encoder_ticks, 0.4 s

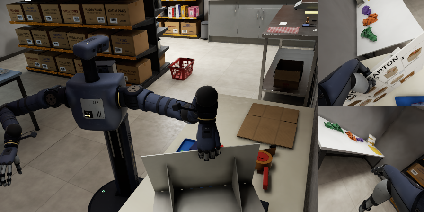R joints 10 75 -16 135 40 -50 45, 481 -270 960, 33 9 -94, 91 24 34, 96, tips 15 -12 123, 21 106 124, 4 106 125, -13 107 122, -28 104 102. L joints 82 66 -32 66 63 -114 -8, 475 587 1147, -31 -2 -95, -95 -8 31, 0, tips 15 -38 124, 21 -50 126, 5 -50 125, -12 -48 122, -27 -50 109. Torso joints 662. Base. Camera 1223 627 1786, -84 -21 -49, -19 98 -9
2158,2906,1870,3588,2498,1477,2556,96,15,-12,123,21,106,124,4,106,125,-13,107,122,-28,104,102,2986,2804,1681,2796,2766,746,1959,0,15,-38,124,21,-50,126,5,-50,125,-12,-48,122,-27,-50,109,662,0,0,2048

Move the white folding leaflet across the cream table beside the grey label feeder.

2155,2908,1872,3589,2498,1480,2557,96,15,-12,123,21,106,124,4,106,125,-13,107,122,-28,104,102,2986,2805,1673,2813,2785,744,1962,0,18,-73,105,19,-27,114,5,-44,123,-11,-45,120,-27,-50,109,662,0,0,2048
